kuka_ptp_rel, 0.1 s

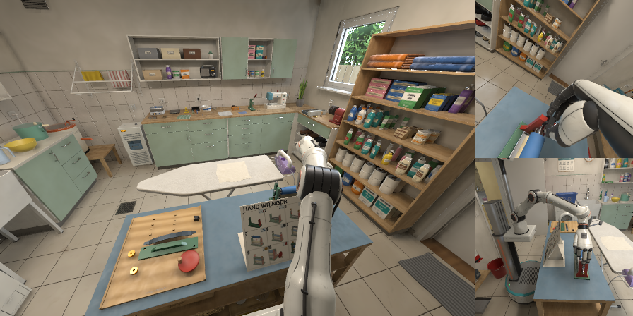R joints 31 47 59 -57 71 59, 666 -493 186, 0 1 -100, -7 -100 -1, 19, tips 22 47 177, 33 87 178, 9 87 177, -14 61 80, -31 60 73. Torso joints 587. Base. Camera 30 135 816, 83 -18 -53, -21 -98 0

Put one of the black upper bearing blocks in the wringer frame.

PTP_REL {A1 0.00, A2 0.32, A3 0.45, A4 -0.03, A5 -0.74, A6 0.80}
GRIP(4.7)
